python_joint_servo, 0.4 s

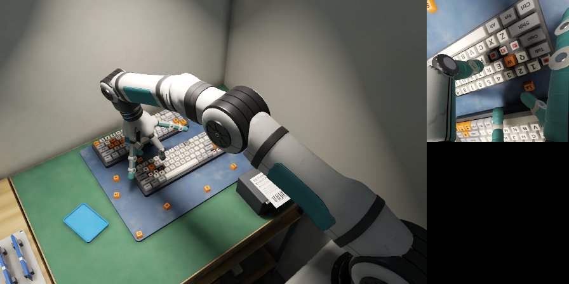R joints -9 70 47 -8 79 4, 717 64 67, -24 -18 -95, 96 10 -26, 74, tips 0 -45 146, 109 -35 133, 26 36 146, -26 37 146, -113 -37 129. Torso joints 764. Base. Camera 107 382 895, 48 -45 -75, -63 -77 5
arm.servo_j([-0.150, 1.223, 0.812, -0.146, 1.380, 0.075])
arm.gripper.move(0.074)
arm.move_thumb(0.000, -0.045, 0.146)
arm.move_index(0.109, -0.035, 0.133)
arm.move_middle(0.026, 0.036, 0.146)
arm.move_ring(-0.026, 0.037, 0.146)
arm.move_little(-0.113, -0.037, 0.129)
torso.move(0.764)
base.move(0.000, 0.000, 0.000)

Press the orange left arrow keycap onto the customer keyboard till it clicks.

arm.servo_j([-0.152, 1.265, 0.786, -0.147, 1.363, 0.078])
arm.move_index(0.113, -0.036, 0.129)
arm.move_middle(0.027, 0.036, 0.146)
arm.move_ring(-0.027, 0.037, 0.146)
arm.move_little(-0.114, -0.037, 0.129)
